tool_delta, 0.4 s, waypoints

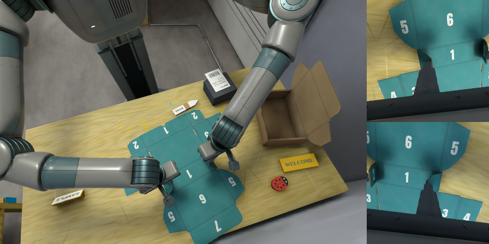R -92 760 102, 12 99 6, -88 13 -45, 0. L 68 760 184, -11 99 -6, -88 -13 -45, 0. Base. Camera 836, -5 91 41, 100 5 0

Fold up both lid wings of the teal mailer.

R612588487487499499501 L609417489514500499500 B500500500
